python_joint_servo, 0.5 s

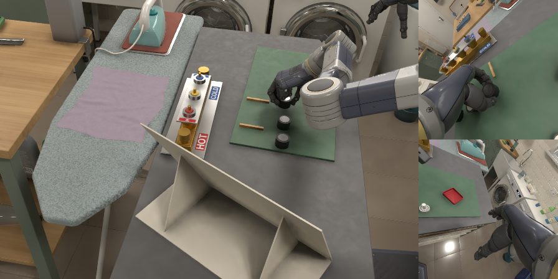R joints 47 69 -71 118 45 -97 55, 467 -160 200, 0 0 -100, 100 0 0, 96, tips 15 -12 123, 21 106 124, 4 106 125, -13 107 122, -28 104 102. L joints 35 68 -97 89 31 -88 99, 546 184 42, 1 0 -100, -78 -62 -1, 30, tips 16 -24 124, 23 -70 125, 5 -68 125, -10 -43 56, -22 -42 51. Torso joints 658. Base. Camera -121 1122 893, 54 -51 -67, -67 -74 3
right.servo_j([0.818, 1.196, -1.236, 2.064, 0.788, -1.697, 0.960])
right.gripper.move(0.096)
right.move_thumb(0.015, -0.012, 0.123)
right.move_index(0.021, 0.106, 0.124)
right.move_middle(0.004, 0.106, 0.125)
right.move_ring(-0.013, 0.107, 0.122)
right.move_little(-0.028, 0.104, 0.102)
left.servo_j([0.610, 1.188, -1.697, 1.560, 0.535, -1.531, 1.723])
left.gripper.move(0.030)
left.move_thumb(0.016, -0.024, 0.124)
left.move_index(0.023, -0.070, 0.125)
left.move_middle(0.005, -0.068, 0.125)
left.move_ring(-0.010, -0.043, 0.056)
left.move_little(-0.022, -0.042, 0.051)
torso.move(0.658)
base.move(0.000, 0.000, 0.000)

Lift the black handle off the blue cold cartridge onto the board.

left.servo_j([0.606, 1.155, -1.716, 1.541, 0.510, -1.515, 1.734])
left.gripper.move(0.016)
left.move_thumb(0.017, -0.045, 0.118)
left.move_index(0.022, -0.058, 0.122)
left.move_middle(0.006, -0.060, 0.122)
left.move_little(-0.021, -0.041, 0.051)
